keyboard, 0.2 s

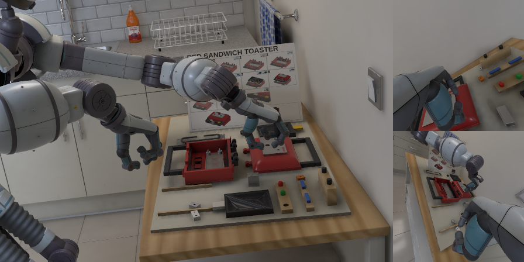R -202 574 1300, 0 100 -1, 76 1 65, 3, tips 24 41 134, 27 75 135, 9 54 93. L 140 671 1565, 4 100 1, -99 4 -10, 9, tips 24 -37 134, 26 -79 136, 9 -54 93. Base. Camera 754, -4 35 93, 99 11 0

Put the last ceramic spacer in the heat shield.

R> x1 L> d37 s30 e2 j1 x1
